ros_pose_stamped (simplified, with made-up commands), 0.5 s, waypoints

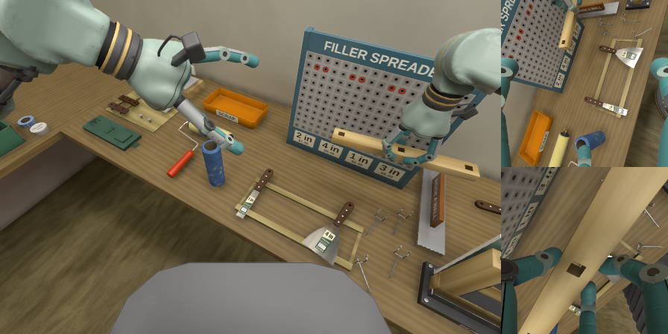R 489 -362 254, 1 0 -100, -92 40 -1, 38, tips 0 -35 147, 17 15 143, -17 15 143. L 423 38 440, 22 -71 -67, -97 -20 -10, 142, tips 0 82 147, 71 -41 147, -71 -41 147. Base. Head 0 52. Camera 102 -1 692, 62 0 -79, 0 -100 0
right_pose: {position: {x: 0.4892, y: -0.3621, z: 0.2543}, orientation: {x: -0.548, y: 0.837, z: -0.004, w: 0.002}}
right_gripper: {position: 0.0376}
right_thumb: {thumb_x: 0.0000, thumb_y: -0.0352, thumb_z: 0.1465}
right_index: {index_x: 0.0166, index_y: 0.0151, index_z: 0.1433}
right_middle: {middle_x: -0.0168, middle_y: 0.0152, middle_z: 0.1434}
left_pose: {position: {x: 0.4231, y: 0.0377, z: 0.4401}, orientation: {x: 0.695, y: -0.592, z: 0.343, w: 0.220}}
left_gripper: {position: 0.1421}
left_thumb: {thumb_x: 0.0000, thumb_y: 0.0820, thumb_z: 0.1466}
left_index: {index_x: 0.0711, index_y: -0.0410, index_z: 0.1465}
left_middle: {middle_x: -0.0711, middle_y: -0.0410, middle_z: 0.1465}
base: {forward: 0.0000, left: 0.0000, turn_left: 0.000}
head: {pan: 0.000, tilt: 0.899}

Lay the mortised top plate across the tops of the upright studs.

right_pose: {position: {x: 0.4572, y: -0.3860, z: 0.3143}, orientation: {x: -0.571, y: 0.821, z: -0.004, w: 0.004}}
right_gripper: {position: 0.0231}
right_thumb: {thumb_x: 0.0000, thumb_y: -0.0197, thumb_z: 0.1421}
right_index: {index_x: 0.0120, index_y: 0.0068, index_z: 0.1403}
right_middle: {middle_x: -0.0122, middle_y: 0.0069, middle_z: 0.1404}
left_pose: {position: {x: 0.4236, y: 0.0379, z: 0.4400}, orientation: {x: 0.695, y: -0.592, z: 0.343, w: 0.219}}
base: {forward: -0.0002, left: 0.0000, turn_left: 0.000}
